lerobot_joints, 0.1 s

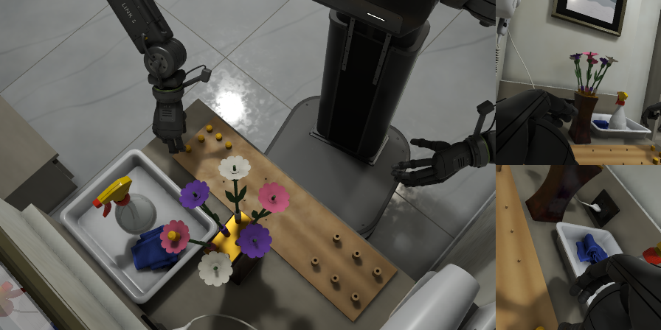R joints 65 70 -120 119 1 -31 80, 366 -247 851, -2 2 -100, 91 42 -1, 30, tips 13 18 104, 20 61 105, 5 61 105, -8 34 55, -18 33 50. L joints -55 13 21 115 122 -61 -61, 196 200 926, 15 -87 -47, -91 6 -40, 81, tips 13 11 103, 17 -89 104, 3 -90 106, -11 -90 102, -24 -88 86. Torso joints 835. Base. Camera 687 201 1912, -29 -25 -92, -52 85 -6
{"right_j1.pos": 65.0, "right_j2.pos": 69.6, "right_j3.pos": -120.1, "right_j4.pos": 118.6, "right_j5.pos": 0.6, "right_j6.pos": -30.9, "right_j7.pos": 80.5, "right_grip.pos": 37, "right_thumb_x.pos": 12.5, "right_thumb_y.pos": 18.1, "right_thumb_z.pos": 104.3, "right_index_x.pos": 19.9, "right_index_y.pos": 60.8, "right_index_z.pos": 105.1, "right_middle_x.pos": 5.0, "right_middle_y.pos": 60.9, "right_middle_z.pos": 105.4, "right_ring_x.pos": -8.3, "right_ring_y.pos": 33.8, "right_ring_z.pos": 55.4, "right_little_x.pos": -18.2, "right_little_y.pos": 32.9, "right_little_z.pos": 50.0, "left_j1.pos": -55.1, "left_j2.pos": 12.8, "left_j3.pos": 21.4, "left_j4.pos": 115.3, "left_j5.pos": 121.8, "left_j6.pos": -61.4, "left_j7.pos": -60.9, "left_grip.pos": 100, "left_thumb_x.pos": 12.5, "left_thumb_y.pos": 10.6, "left_thumb_z.pos": 102.9, "left_index_x.pos": 17.4, "left_index_y.pos": -89.0, "left_index_z.pos": 104.3, "left_middle_x.pos": 2.9, "left_middle_y.pos": -90.0, "left_middle_z.pos": 105.5, "left_ring_x.pos": -10.8, "left_ring_y.pos": -89.7, "left_ring_z.pos": 102.5, "left_little_x.pos": -23.5, "left_little_y.pos": -88.0, "left_little_z.pos": 85.7, "t1.pos": 835.1, "forward.pos": 0.0, "left.pos": 0.0, "turn_left.pos": 0.0}

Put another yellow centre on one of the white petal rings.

{"right_j1.pos": 54.6, "right_j2.pos": 66.9, "right_j3.pos": -116.0, "right_j4.pos": 111.7, "right_j5.pos": -12.6, "right_j6.pos": -28.8, "right_j7.pos": 88.5, "right_grip.pos": 37, "right_thumb_x.pos": 12.8, "right_thumb_y.pos": 18.0, "right_thumb_z.pos": 104.1, "right_index_x.pos": 20.1, "right_index_y.pos": 60.3, "right_index_z.pos": 105.8, "right_middle_x.pos": 4.9, "right_middle_y.pos": 60.9, "right_middle_z.pos": 105.4, "right_ring_x.pos": -9.1, "right_ring_y.pos": 33.9, "right_ring_z.pos": 55.5, "right_little_x.pos": -18.0, "right_little_y.pos": 32.9, "right_little_z.pos": 50.1, "left_j1.pos": -55.0, "left_j2.pos": 12.8, "left_j3.pos": 21.4, "left_j4.pos": 115.1, "left_j5.pos": 121.8, "left_j6.pos": -61.4, "left_j7.pos": -60.9, "left_grip.pos": 100, "left_thumb_x.pos": 12.6, "left_thumb_y.pos": 11.3, "left_thumb_z.pos": 102.8, "left_index_x.pos": 17.3, "left_index_y.pos": -89.2, "left_index_z.pos": 104.2, "left_middle_x.pos": 2.9, "left_middle_y.pos": -90.2, "left_middle_z.pos": 105.5, "left_ring_x.pos": -10.7, "left_ring_y.pos": -89.7, "left_ring_z.pos": 102.5, "left_little_x.pos": -23.6, "left_little_y.pos": -87.9, "left_little_z.pos": 85.9, "t1.pos": 835.4, "forward.pos": -0.2, "left.pos": -0.2, "turn_left.pos": 0.0}
